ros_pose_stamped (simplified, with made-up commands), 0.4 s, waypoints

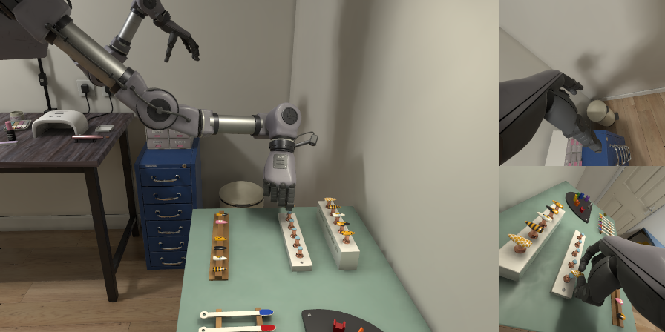R 513 -504 854, 0 0 -100, -57 -82 0, 1, tips 16 34 108, 22 56 110, 5 44 69, -11 41 61, -27 39 56. L 523 215 1116, 0 0 -100, -100 0 0, 96, tips 15 12 123, 26 -105 124, 5 -106 125, -16 -106 122, -40 -102 103. Base. Camera 36 -1140 1331, 46 78 -42, 87 -50 2
right_pose: {position: {x: 0.5129, y: -0.5038, z: 0.8540}, orientation: {x: -0.955, y: 0.296, z: 0.001, w: 0.001}}
right_gripper: {position: 0.0015}
right_thumb: {thumb_x: 0.0157, thumb_y: 0.0336, thumb_z: 0.1085}
right_index: {index_x: 0.0217, index_y: 0.0564, index_z: 0.1101}
right_middle: {middle_x: 0.0050, middle_y: 0.0437, middle_z: 0.0692}
right_ring: {ring_x: -0.0115, ring_y: 0.0409, ring_z: 0.0614}
right_little: {little_x: -0.0273, little_y: 0.0385, little_z: 0.0559}
left_pose: {position: {x: 0.5227, y: 0.2150, z: 1.1156}, orientation: {x: -0.707, y: 0.707, z: 0.000, w: 0.000}}
left_gripper: {position: 0.0960}
left_thumb: {thumb_x: 0.0150, thumb_y: 0.0120, thumb_z: 0.1231}
left_index: {index_x: 0.0259, index_y: -0.1054, index_z: 0.1244}
left_middle: {middle_x: 0.0050, middle_y: -0.1062, middle_z: 0.1253}
left_ring: {ring_x: -0.0161, ring_y: -0.1064, ring_z: 0.1217}
left_little: {little_x: -0.0397, little_y: -0.1020, little_z: 0.1032}
base: {forward: 0.0000, left: 0.0000, turn_left: 0.000}

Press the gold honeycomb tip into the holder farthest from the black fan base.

right_pose: {position: {x: 0.5184, y: -0.5068, z: 0.8401}, orientation: {x: -0.949, y: 0.316, z: 0.002, w: 0.001}}
right_gripper: {position: 0.0004}
right_thumb: {thumb_x: 0.0163, thumb_y: 0.0364, thumb_z: 0.1074}
right_index: {index_x: 0.0217, index_y: 0.0535, index_z: 0.1087}
right_ring: {ring_x: -0.0113, ring_y: 0.0411, ring_z: 0.0621}
right_little: {little_x: -0.0271, little_y: 0.0386, little_z: 0.0558}
left_pose: {position: {x: 0.5226, y: 0.2150, z: 1.1154}, orientation: {x: -0.707, y: 0.707, z: 0.000, w: 0.000}}
base: {forward: 0.0000, left: 0.0002, turn_left: 0.000}
